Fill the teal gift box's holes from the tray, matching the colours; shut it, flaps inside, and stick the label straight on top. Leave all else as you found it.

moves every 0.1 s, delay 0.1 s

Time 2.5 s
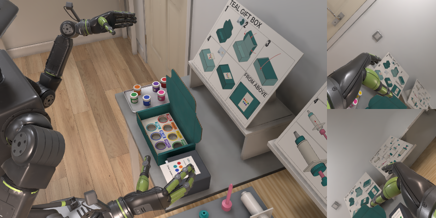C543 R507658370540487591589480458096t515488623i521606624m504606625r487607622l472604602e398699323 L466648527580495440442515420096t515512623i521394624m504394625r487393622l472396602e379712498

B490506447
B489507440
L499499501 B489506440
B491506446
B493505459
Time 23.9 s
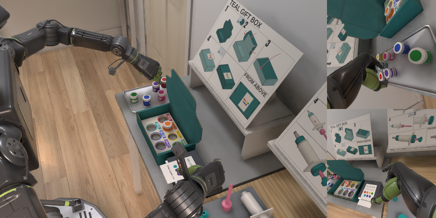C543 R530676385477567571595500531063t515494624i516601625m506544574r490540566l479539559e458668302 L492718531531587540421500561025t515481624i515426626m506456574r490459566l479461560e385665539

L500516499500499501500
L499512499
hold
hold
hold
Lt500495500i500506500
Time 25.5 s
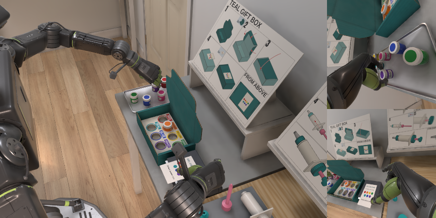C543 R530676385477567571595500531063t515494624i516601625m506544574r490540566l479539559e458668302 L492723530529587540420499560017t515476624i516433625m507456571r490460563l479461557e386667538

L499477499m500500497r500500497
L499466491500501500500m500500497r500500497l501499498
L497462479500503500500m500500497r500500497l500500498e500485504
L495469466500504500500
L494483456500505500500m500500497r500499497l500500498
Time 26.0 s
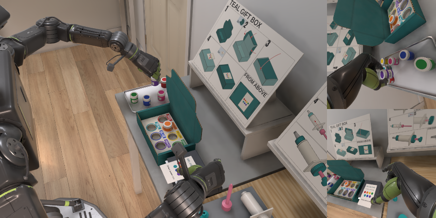C543 R530676385477567571595500531063t515494624i516601625m506544574r490540566l479539559e458668302 L491708522531587539422500563017t515476624i516433625m507456567r490460559l479460553e386661540

L496494451500506500500
L498499450500506500500m500500497l500499498
L501500449500506500500
L503499449500506500500m500499498r499499499
L504499449499506500500
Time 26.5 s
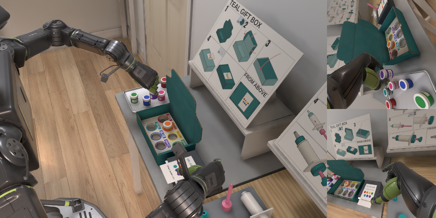C543 R530676385477567571595500531063t515494624i516601625m506544574r490540566l479539559e458668302 L492706494535587536430499571017t515476624i516433625m507456563r490459557l478459551e396665536

L504499450499506500500e528504486
L505499450500507500500
L506498450500507499500
L505499450500506500500
L505500450500506500500
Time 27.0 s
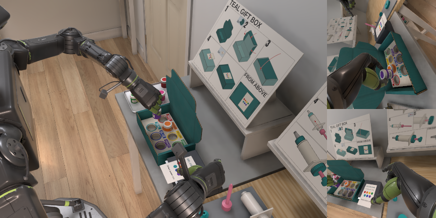C543 R530676385477567571595500531063t515494624i516601625m506544574r490540566l479539559e458668302 L496706466539587531439499579017t515476624i516433625m507455563r490458556l478459551e413668526

L505504453500506499500
L504512457499505500500
L503518468499504500500
L501522483
L499518494
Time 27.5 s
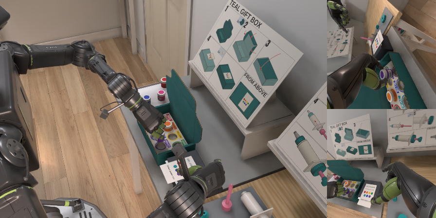C543 R530677385477567571595500531063t515494624i516601625m506544574r490540566l479539559e458668302 L499714446541587527445499584017t515476624i516433625m507455563r490458556l478459551e423675515

L498508499
hold
hold
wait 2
Lt502489497i500509498r500499499
L499498501
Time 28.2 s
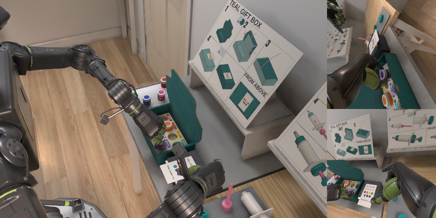C543 R530676385477567571595500531063t515494624i516601625m506544574r490540566l479539559e458668302 L499717445541587527446500584017t515476624i516433625m507455563r490458556l478459551e422676514

hold
L499498501
hold
hold
L499503500502500499500
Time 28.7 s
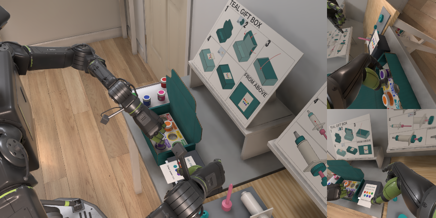C543 R530676385477567571595500531063t515494624i516601625m506544574r490540566l479539559e458668302 L499716446542587527446500584017t517476624i515432625m507455563r490457556l478459551e422676514

L499508499504500499500
L499511499t500490498i502511497
L499512500
L499508500
hold
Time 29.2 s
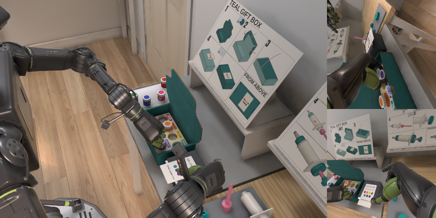C543 R530676385477567571595500531063t515494624i516601625m506544574r490540566l479539559e458668302 L500722445542586530446497584017t516476624i515433625m507455563r490457556l478459551e422679513

hold
hold
L499498501
Lt499492499i501508499
Lt500497500i501503500
Lt500501500i500499500
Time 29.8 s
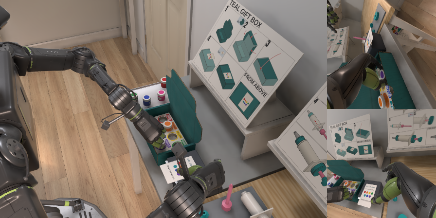C543 R530676385477567571595500531063t515494624i516601625m506544574r490540566l479539559e458668302 L500722445542586530446497584018t516476624i515432626m507455563r490457556l478459551e422679513

Lt501503500i500497500
Lt501504500i500497500
Lt500503500
Lt499501500i500497500m500501503r500501502l500501502
Lm500501506r500501504l500501503
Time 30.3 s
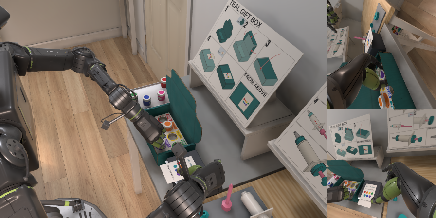C543 R530676385477567571595500531063t515494624i516601625m506544574r490540566l479539559e458668302 L500722445542586530446497584023t516480624i515428626m507455563r490458556l478459551e422679513

Lt499500500i500498500r500503505l501503504
Lm500500506r500501506l501501505
L499497501i500499500m500500506r500500504
L497485504r500500504l500500503
L494473511r500500502e499483512
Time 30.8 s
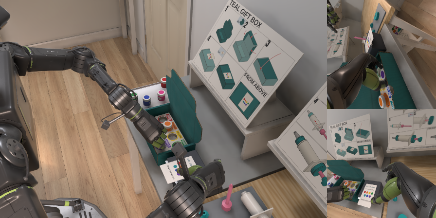C543 R530676385477567571595500531063t515494624i516601625m506544574r490540566l479539559e458668302 L499721446542586530446497584024t516480624i515426626m507456572r490459563l479461557e422679513

L489473526498498502500r500500502l500500502e490481521
L483480539496495504500m500500501e478484529
L480488547496494505500r500500501
L479495549496494505500
L480498549496494504500
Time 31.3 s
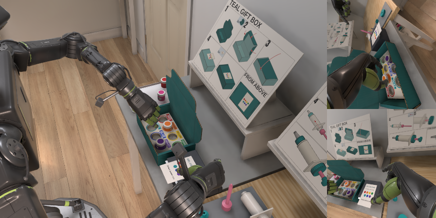C543 R530676385477567571595500531063t515494624i516601625m506544574r490540566l479539559e458668302 L491710464535589528440498580024t516480624i515426626m507456574r490459566l478461559e413670525

L479499549496495504500
L479499549496495505500
L479499549496494505500
L480499549496494505500
L480500549496495504500
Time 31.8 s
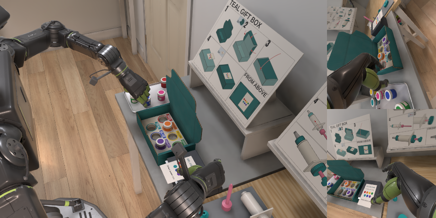C543 R530676385477567571595500531063t515494624i516601625m506544574r490540566l479539559e458668302 L478710493524594523431500572024t516480624i515426626m507456574r490460566l478461559e387664539

L480504548496495505500
L482508544496494505500
L487514531497496503500
L492518517
L496513506
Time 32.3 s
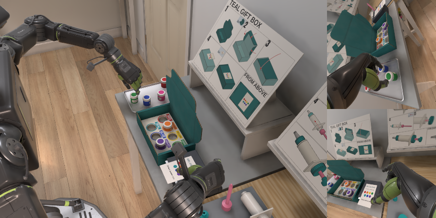C543 R530676385477567571595500531063t515494624i516601625m506544574r490540566l479539559e458668302 L470717512517597519426500567024t516480624i515426626m507456574r490460566l478461559e373661542

hold
L499499500
hold
L499500500t500502500i500498500e500496501
L499509500
L500516501500500499500
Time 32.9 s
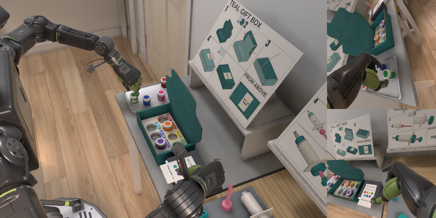C543 R530676385477567571595500531063t515494624i516601625m506544574r490540566l479539559e458668302 L469718512517597519426500567026t515481624i515425626m507456574r490460566l478461559e373661542

L499512501
hold
L499499500
hold
hold
hold
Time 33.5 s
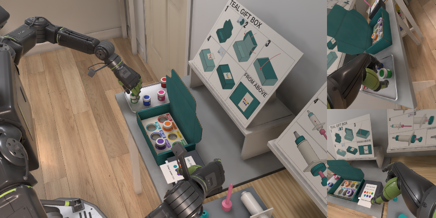C543 R530676385477567571595500531063t515494624i516601625m506544574r490540566l479539559e458668302 L469723513518597519426500567027t515482624i515424626m507456574r490460566l478461559e373662541

L499499499
L499499499
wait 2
Lt500495500i500505500
hold
Lt500495500i500505500
Lt500496500i500506500
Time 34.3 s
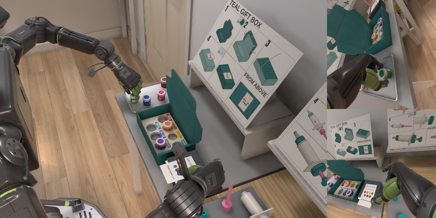C543 R530676385477567571595500531063t515494624i516601625m506544574r490540566l479539559e458668302 L469723512518597519426500567021t516478624i515428626m507456574r490460566l478461559e373662541

Lt500496500
Lt499500500i500501500
Lt500497499i501504499
Lt500492498i501509498m500500497r500500498l501500498
Lt501488497i501512497r500500497
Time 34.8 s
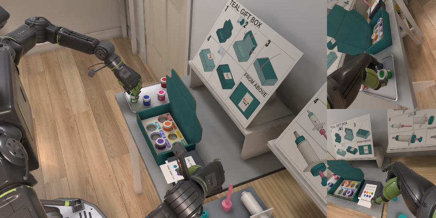C543 R530676385477567571595500531063t515494624i516601625m506544574r490540566l479539559e458668302 L469723512518597519426500567018t515477624i516431626m507456574r490460566l478461559e373662541

Lt501489498m500500497l501499497
L500491499t501488498i501512497m500500497r500500497
L501476497m500500497r500500497l501500498
L505464490500498500500m500500497l500500498
L513461480500494500500m500500497r500500497l500500498
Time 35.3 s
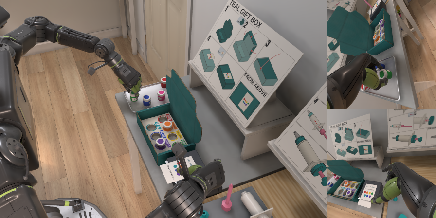C543 R530676385477567571595500531063t515494624i516601625m506544574r490540566l479539559e458668302 L470716511517597519426500567016t516475624i515432625m507456569r490460561l479460556e374660542

L521469468500491500500
L527482459500487500500m500500497r500499497l500499498
L529492455500485500500
L530496454500486500500m500500497r500499498l500499498
L530498454500486499500e554507474
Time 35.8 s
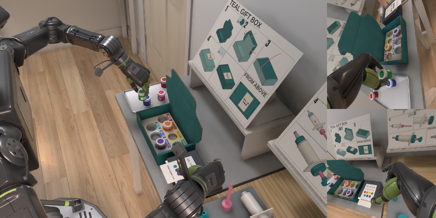C543 R530677385477567571595500531063t515494624i516601625m506544574r490540566l479539559e458668302 L484705492512597523413500550016t516475624i515432625m507456565r490459558l478459553e398664536

L529499454500486499500
L529499454500486499500t500489497m500499499r500499499l500499499
L529499454500486500500
L529499455500487500500
L530499455500487499500
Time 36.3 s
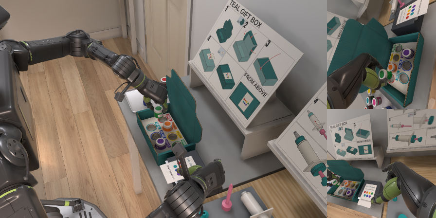C543 R530676385477567571595500531063t515494624i516601625m506544574r490540566l479539559e458668302 L501705466506597525403499525017t515475624i515432625m507455563r490458556l478458551e426667515

L528503457500487499500e536499449
L525511460500487500500e529500449
L519518471500490500500
L510523484
L503520495500499499500
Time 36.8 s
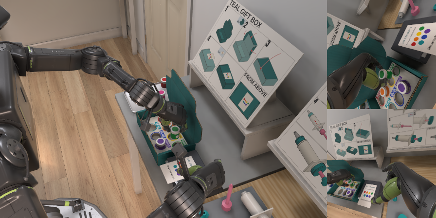C543 R530676385477567571595500531063t515494624i516601625m506544574r490540566l479539559e458668302 L515710447500597526400499504017t515475624i515432625m507455563r490458556l478458551e439668494

L499510500
hold
hold
hold
L501505499500500499500
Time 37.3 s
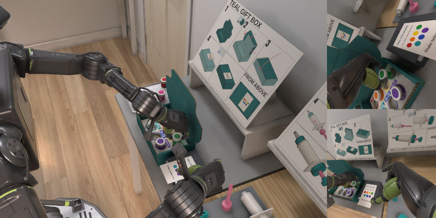C543 R530676385477567571595500531063t515494624i516601625m506544574r490540566l479539559e458668302 L516715446501596526400500504017t515475624i515432625m507455563r490458556l478458551e439670492

L502512498501500499500
L501515499
L499514500
L499508500
hold
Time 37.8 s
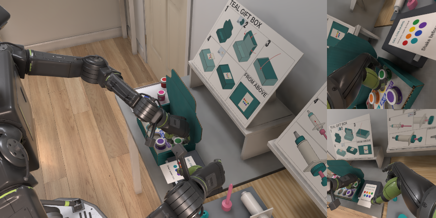C543 R530677385477567571595500531063t515494624i516601625m506544574r490540566l479539559e458668302 L517722445501596527400500504017t515475624i515432625m507455563r490458556l478458551e439674490

hold
L499500501
Lt501491498i502509498
Lt500497500i500503500
Lt500501500i500499500
Lt500503500i500497500
Lt500504500i500496500
hold
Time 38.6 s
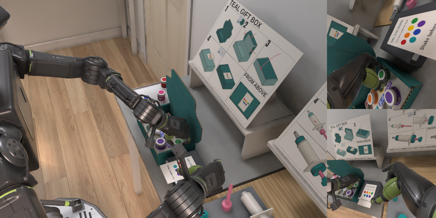C543 R530677385477567571595500531063t515494624i516601625m506544574r490540566l479539559e458668302 L517723445501596527400500504021t514478624i515429625m507455563r490458556l478458551e439674490

Li500497500m500501503r500501502l500501502
Lm500501506r500501504
Lm499500507l501502505
Lm499500506r500501506l500501503
L499496500m500500506l501502504
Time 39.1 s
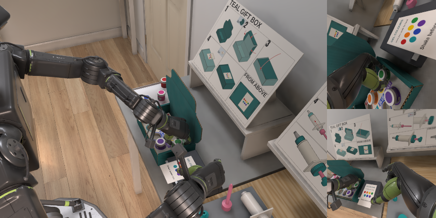C543 R530676385477567571595500531063t515494624i516601625m506544574r490540566l479539559e458668302 L517723445501596527400500504024t514480624i515426625m506456570r490459561l478460555e439674490

L499483500m500500502r500501505l501502503
L498467501m500500502r500500502l501501503
L497454504m500500501r500500502e506477507
L494449509m500500502e504473512
L487455521
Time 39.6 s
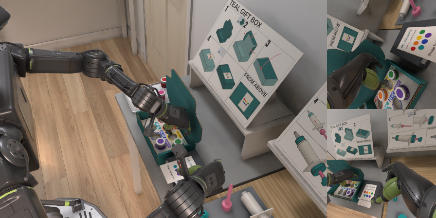C543 R530676385477567571595500531063t515494624i516601625m506544574r490540566l479539559e458668302 L516704447502596527400501504024t514480624i515426626m506456574r490460566l479461559e440665494

L480465533501501500500l500500501
L475480542
L473491546501501501500
L472498548501501501500
L471499548501502500500e467499540
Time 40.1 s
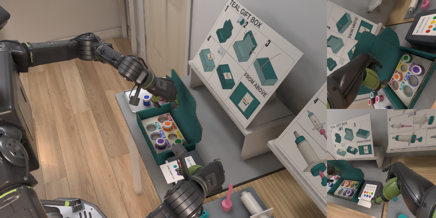C543 R530676385477567571595500531063t515494624i516601625m506544574r490540566l479539559e458668302 L503694469502596529400501506024t514480624i515425626m506456574r490460566l479461560e428663514

L471500548501501500500e464497538
L471499548502501501500e462497534
L472499547e460496531
L473499548501501500500
L479500550501501500500
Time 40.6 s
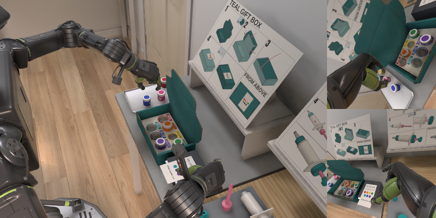C543 R530676385477567571595500531063t515494624i516601625m506544574r490540566l479539559e458668302 L487694495503595531400501508024t514480624i515425626m506456574r490460566l479461560e405661533

L489500550501502500500
L511499542501502500500
L533499532502501500500
L547500520502501500500
L552502512
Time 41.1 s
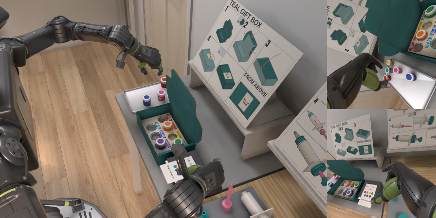C543 R530676385477567571595500531063t515494624i516601625m506544574r490540566l479539559e458668302 L494695514504594533401500511024t514480624i515426626m506456574r490460566l479461560e399660536

L548511508501501500500e535502479
L539522506e529504480
L525532504501501499500
L512539502
L504538500
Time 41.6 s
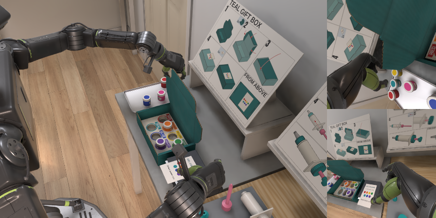C543 R530676385477567571595500531063t515494624i516601625m506544574r490540566l479539559e458668302 L514706519503594534401499512024t514480624i515425626m506456574r490460566l479461560e415662527

L500530500
L499516499
hold
hold
hold
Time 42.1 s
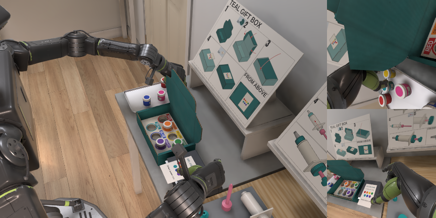C543 R530676385477567571595500531063t515494624i516601625m506544574r490540566l479539559e457668302 L515717519504594534401500512024t514480624i515425626m506456574r490460566l479461560e415668524

hold
hold
L498499501
hold
L499499501
L499499501
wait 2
L501501501t500502500i500498500
L503504502500500499500
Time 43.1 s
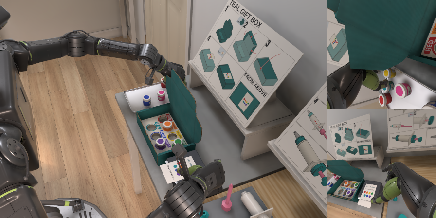C543 R530676385477567571595500531063t515494624i516601625m506544574r490540566l479539559e458668302 L515717519504594534401500512025t514481624i515425626m506456574r490460566l479461560e415668524

L502510502
L499515501t501501500
L498511500
hold
hold
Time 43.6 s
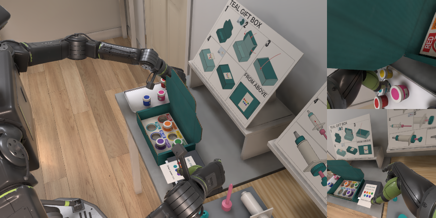C543 R530676385477567571595500531063t515494624i516601625m506544574r490540566l479539559e458668302 L516723519505594534401500512027t515482624i515424626m506456574r490460566l479461560e416671523

Lt500495500i500506500
L499499501
Li500506500
Lt500496500i500506500
hold
Lt500501500i500502500
Lt500497499i501505498m500500499r500500499l500500499
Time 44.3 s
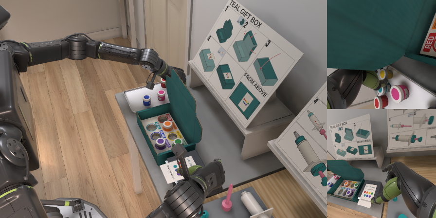C543 R530676385477567571595500531063t515494624i516601625m506544574r490540566l479539559e458668302 L516723519505594534401500512019t515477624i515431626m506456574r490460566l479461560e416671523

Lt500492498i501509497m500500497r500500497l500500498
L499497500t501488497i502511497l501500497
L499484500t501488498i501510498m500500497r500500497
L498468500m500500497r500500497l501499497
L496455500m500500497e500479508
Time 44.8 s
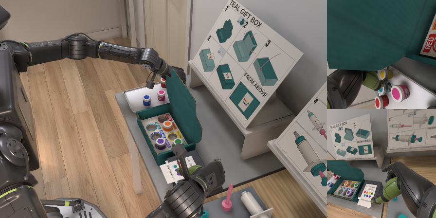C543 R530676385477567571595500531063t515494624i516601625m506544574r490540566l479539559e458668302 L516720519505594534401500512017t515477624i516432625m506456571r491460563l479461557e416670524

L491451499t501490498m500500497r500500497l500500498e497477510
L477460497m500500497r500500497l500500498e487482515
L461473494e474491520
L451487493m500500497r499499497l500499498e467497521
L448496491
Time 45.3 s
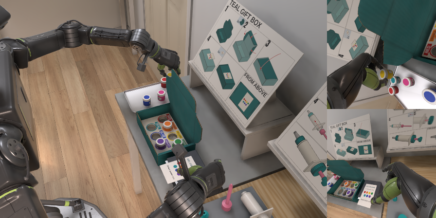C543 R530676385477567571595500531063t515494624i516601625m506544574r490540566l479539559e458668302 L504698517505594534401501513017t515476624i515432625m507456566r491460559l479461553e405661533

L449500484m500500497l500499498
L456500476
L476500465m500499498r500499499l500499499
L497500455
L514501451
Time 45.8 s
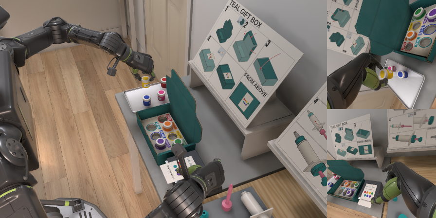C543 R529676385477567571595500531063t515494624i516601625m506544574r490540566l479539559e458668302 L484698503505594534401501512018t515476624i515432625m507455563r490459557l478459551e400663535

L524500452r500498499l500499500e545503474
L527499454e545500470
L526498454
L525499455
L526499456
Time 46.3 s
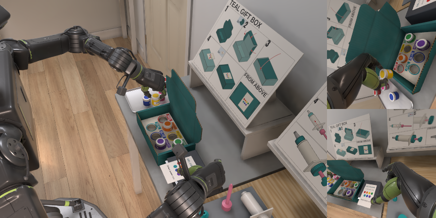C543 R530677385477567571595500531063t515494624i516601625m506544574r490540566l479539559e458668302 L498698477504594534401500512018t515476624i515432625m506455562r490457556l478458551e423664519

L526503457
L523510460
L515523472e515508473
L507533485e505513485
L502534495
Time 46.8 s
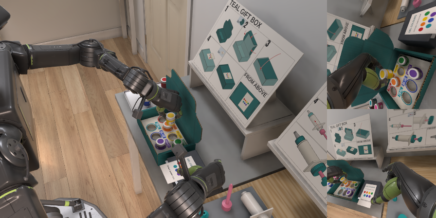C543 R530677385477567571595500531063t515494624i516601625m506544574r490540566l479539559e458668302 L511706457504594535401500512018t515476624i515432625m506455562r490457556l478458551e435668503

L500528500
L499515501
hold
hold
hold
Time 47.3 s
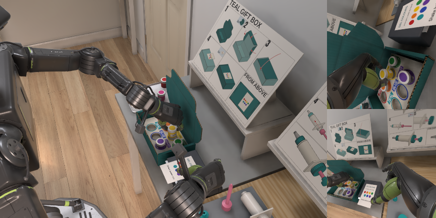C543 R530676385477567571595500531063t515494624i516601625m506544574r490540566l479539559e458668302 L512716457505594534401500512018t515476624i515432625m506455562r490457556l478458551e434672502

L499504500
L500510499501500500500
L500513500
L499512500
L499507501
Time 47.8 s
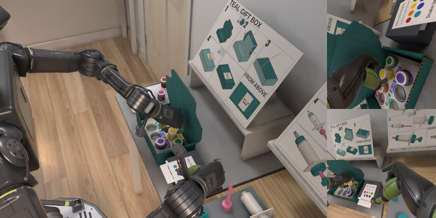C543 R530676385477567571595500531063t515494624i516601625m506544574r490540566l479539559e458668302 L512721457504593535401500512018t515476624i515432625m506455562r490457556l478458551e434674501

hold
hold
hold
Lt500495499i501505499
Lt499500500i500501500
Lt500502500i500498500
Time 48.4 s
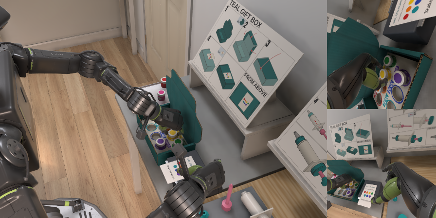C543 R530676385477567571595500531063t515494624i516601625m506544574r490540566l479539559e458668302 L512722457504593535401500512018t515477624i515432625m506455562r490457556l478458551e433675500

Lt500504500i500496500
hold
Lt500502500i500497500m500500501
Li500498500m500501505r500501502l500500503
Lm500502507r500502506l501502505
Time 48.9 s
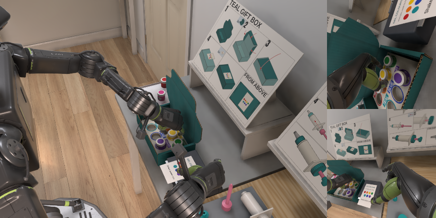C543 R530676385477567571595500531063t515494624i516601625m506544574r490540566l479539559e458668302 L512722457504593535401500512024t515481624i515427625m506455564r490457556l478458552e433675501

L497491503i500499500m500502508r500502504l501503506
L495477507m500500506r500502506l500501503
L490471518m500499504r500501505l500500502e495486518
L481477533502500500500m500499503l500500502e486486530
L475485545503500500500e477491537
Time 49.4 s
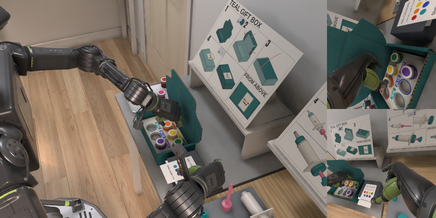C543 R530676385477567571595500531063t515494624i516601625m506544574r490540566l479539559e458668302 L507712465505593536401500512025t515481624i515426625m507456573r490460565l478460558e430670509

L473493548503500500500r500500501e471494538
L473498548503500500500l501500501
L473500548503500500500
L475500550503500500500l501501501
L480499551503500500500
